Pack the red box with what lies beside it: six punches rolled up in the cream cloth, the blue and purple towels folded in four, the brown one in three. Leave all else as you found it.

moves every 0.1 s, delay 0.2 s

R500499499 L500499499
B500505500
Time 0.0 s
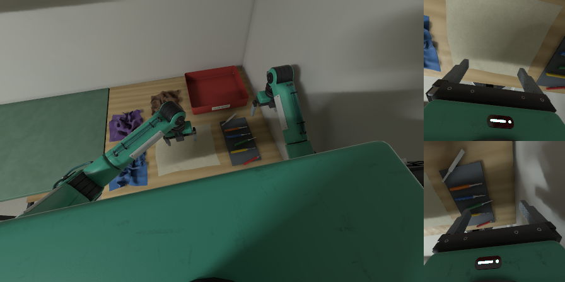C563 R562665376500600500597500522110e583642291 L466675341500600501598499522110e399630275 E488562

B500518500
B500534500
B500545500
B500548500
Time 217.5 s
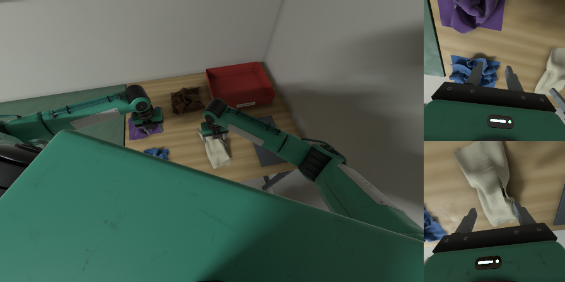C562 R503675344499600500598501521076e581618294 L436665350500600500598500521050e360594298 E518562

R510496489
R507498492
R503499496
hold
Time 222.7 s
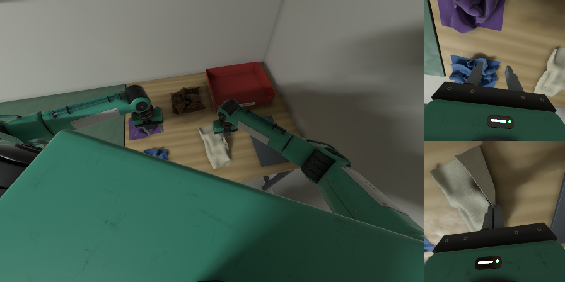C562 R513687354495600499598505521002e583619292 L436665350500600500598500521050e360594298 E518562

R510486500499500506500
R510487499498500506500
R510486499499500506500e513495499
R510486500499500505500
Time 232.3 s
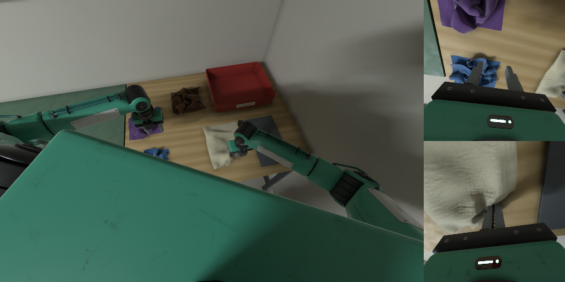C562 R532695333499600500598501521003e604624276 L436665350500600500598500521050e360594298 E518562

R512502493
R512502493
R512502493
R511502493
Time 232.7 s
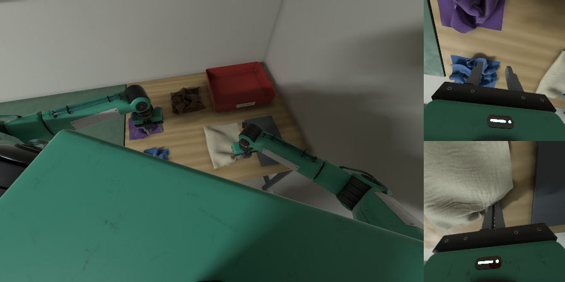C562 R536695331499600500598501521003e608624273 L436665350500600500598500521050e360594298 E518562

R510502493
R508502494
R507502495
hold
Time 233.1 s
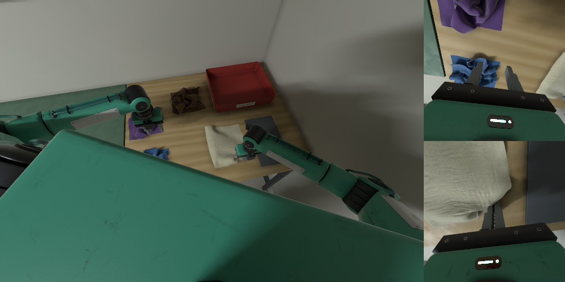C562 R540695329499600500598501521003e611623270 L436665350500600500598500521050e360594298 E518562

hold
hold
hold
hold
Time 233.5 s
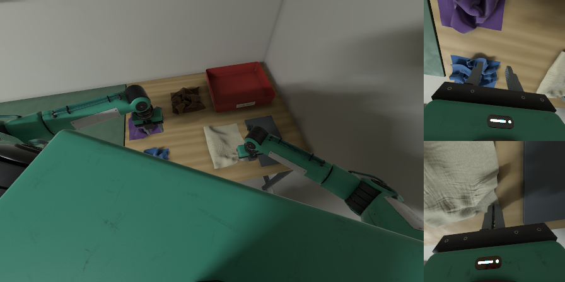C562 R541695328499600500598501521003e613623269 L436665350500600500598500521050e360594298 E518562

R503502497
R505502496
R506502495
R505502494
R505502495
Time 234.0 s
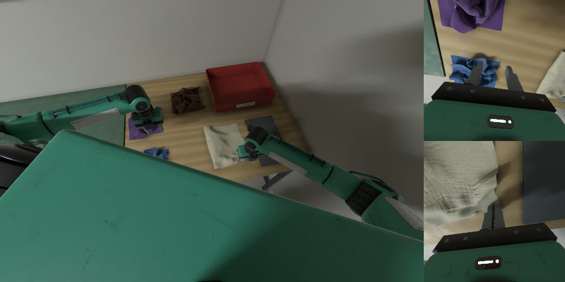C562 R542695327499600500598501521003e613623269 L436665350500600500598500521050e360594298 E518562

R504502495
hold
hold
hold
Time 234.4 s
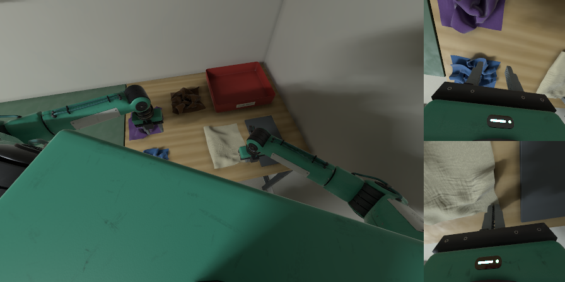C562 R543695326499600500598501521003e614623268 L436665350500600500598500521050e360594298 E518562

R502498498
R502495499
R500491500
R498489501500499500500
R496488501500495500500
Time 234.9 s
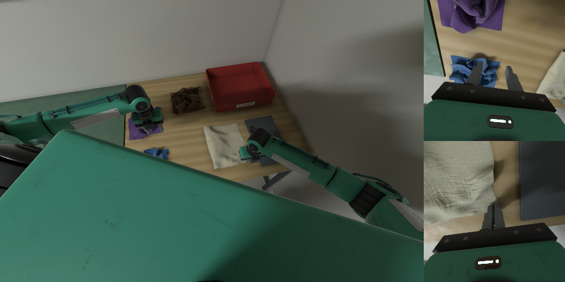C562 R544695325499600500598501521003e615623267 L436665350500600500598500521050e360594298 E518562

R495487502500490500500
R494487503500487500500
R492487505500485500507
R489489506500484500500
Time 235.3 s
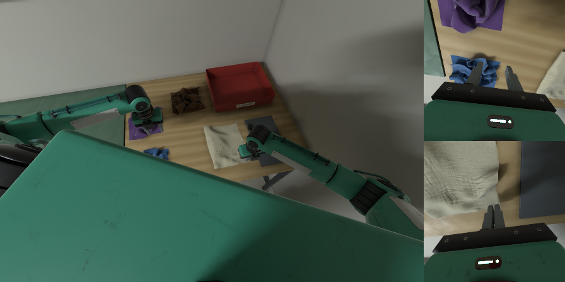C562 R542690326500600500596500528003e615621270 L436665350500600500598500521050e360594298 E518562

R488489506500483500513
R488490507500482500500
R487490508500482500507
R485491508500482500500e491490519
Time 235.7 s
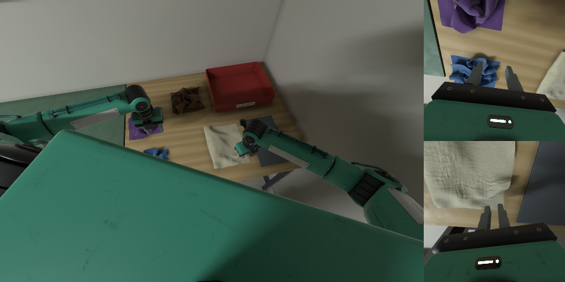C562 R538685329500600500587500549016e613618275 L436665350500600500598500521050e360594298 E518562

R485492509501481500508
R484493509500481500500
R484493509500480500507
R484494509500480500500
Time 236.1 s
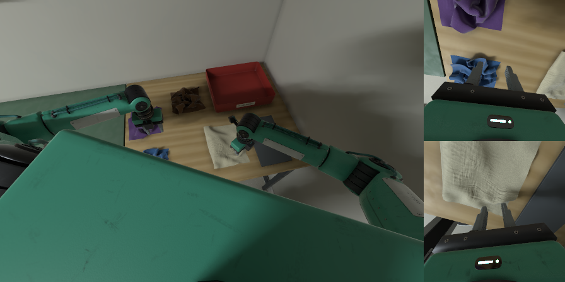C562 R531681333500600500570500571031e609614283 L436665350500600500598500521050e360594298 E518562

R483495509500481501500
R483496510500481501500
R483496510501481500500
R484497509501481500500
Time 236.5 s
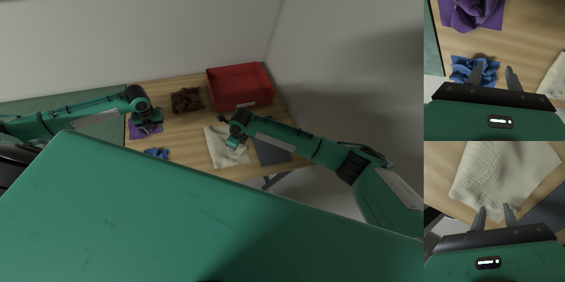C562 R524679337500600500547501588038e603611289 L436665350500600500598500521050e360594298 E518562

R485498508500482500503
R485498509500482500500
R486499509500483500500
R486500508500484500500
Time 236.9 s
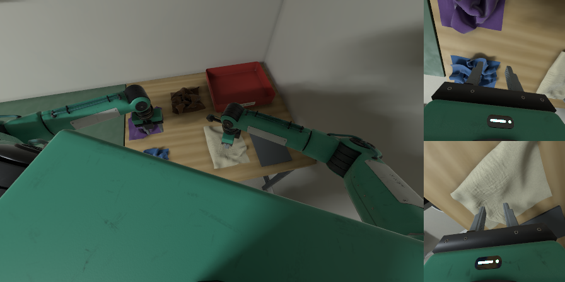C562 R517678342500600500520500598041e597609295 L436665350500600500598500521050e360594298 E518562

R486500507501485500500
R488501506501486500500
R490502506500487500500
R491503505500489500500e487495507
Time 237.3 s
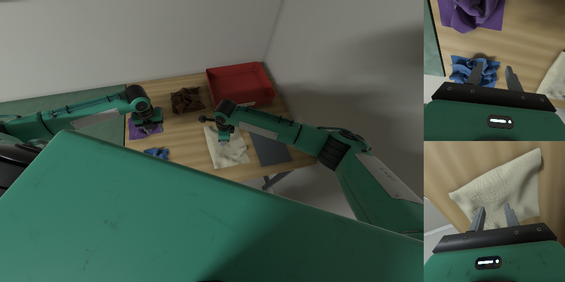C562 R511678346500600500496500600041e590606299 L436665350500600500598500521050e360594298 E518562

R492503505500493501500
R494504503500496501500
R495504502
R498503501501500500500
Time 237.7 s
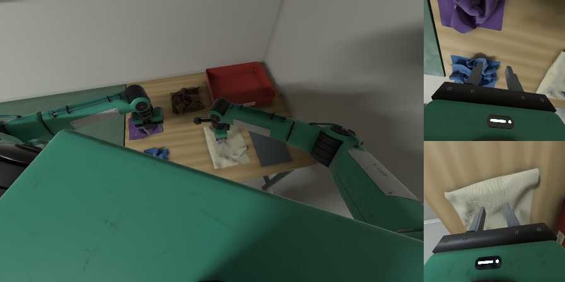C562 R507680349500600500480500598041e585605302 L436665350500600500598500521050e360594298 E518562

hold
hold
hold
R500503498
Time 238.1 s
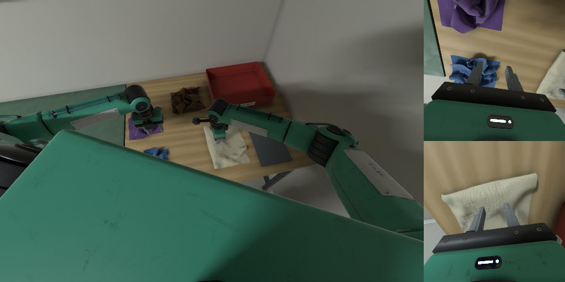C562 R505682349499600500479500598041e583606302 L436665350500600500598500521050e360594298 E518562

R500507498
R500509499
R501508499
R501505499
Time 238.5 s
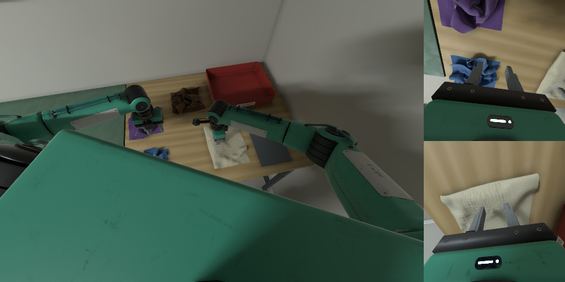C562 R505684349499600500479500598041e583606302 L436665350500600500598500521050e360594298 E518562

R500501499500500500500
R500499499
hold
hold
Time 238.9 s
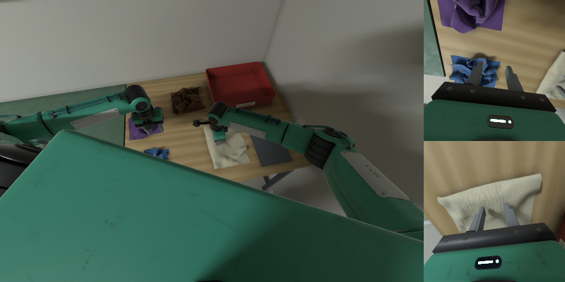C562 R505686349499600500479500598041e582607301 L436665350500600500598500521050e360594298 E518562

R501501499
R501503499
R500504499
R500504499
R501505499
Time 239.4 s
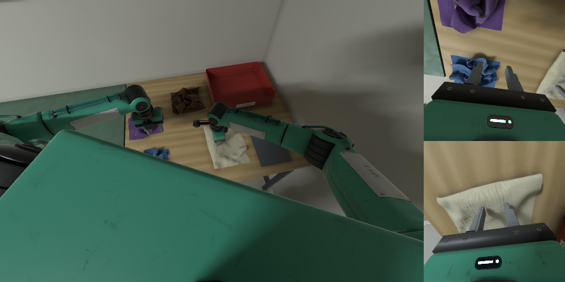C562 R505687349499600500479500598041e582608301 L436665350500600500598500521050e360594298 E518562

R501505499
R501504499
R500504498
R501499499500500500497
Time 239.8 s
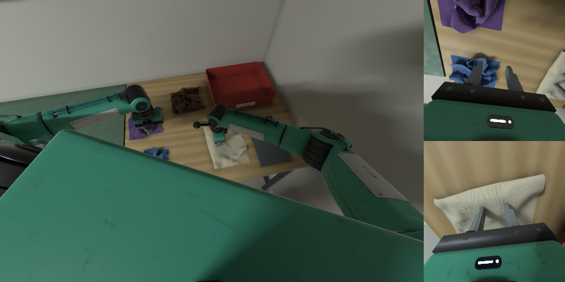C562 R505689349499600500479500598041e581609300 L436665350500600500598500521050e360594298 E518562

R501499499500500500496
hold
hold
hold
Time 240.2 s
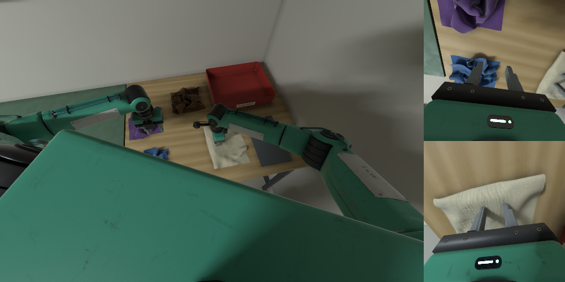C562 R505689349499600500479500598037e581609300 L436665350500600500598500521050e360594298 E518562

hold
R501499499501500500503
R501500499
R501501499500500499500
hold
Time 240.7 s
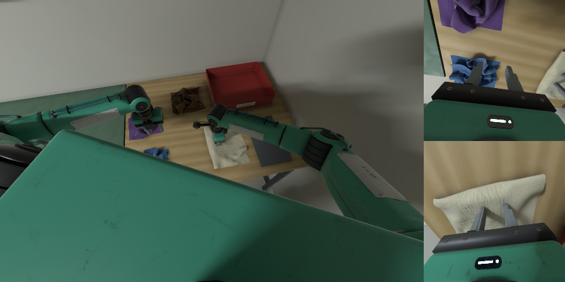C562 R505689349499600500479500598038e581609300 L436665350500600500598500521050e360594298 E518562

hold
R500501498
R498501498
R497501498
